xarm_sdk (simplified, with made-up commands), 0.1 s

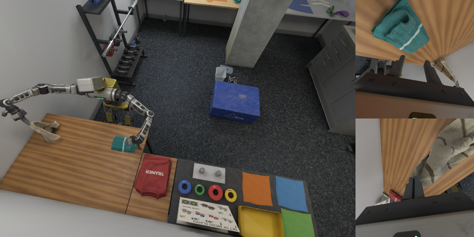R 494 -437 1196, 32 34 -89, -71 -53 -46, 3. L 427 338 980, -6 -70 -71, 63 -58 52, 50. Base. Camera 859 855 2361, -48 -6 -87, -17 98 2
right.set_servo_cartesian([493.5, -437.1, 1196.3, -152.5, 4.0, -50.9])
right.set_gripper_position(21)
left.set_servo_cartesian([427.1, 338.3, 980.4, 143.9, 28.3, 28.1])
left.set_gripper_position(389)
base.move(0.0, 0.0, 0.0)

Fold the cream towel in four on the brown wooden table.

right.set_servo_cartesian([490.1, -424.1, 1224.0, -150.4, 7.2, -54.2])
right.set_gripper_position(0)
left.set_servo_cartesian([429.9, 330.0, 984.1, 143.6, 31.3, 29.4])
base.move(-0.1, 0.0, 0.0)
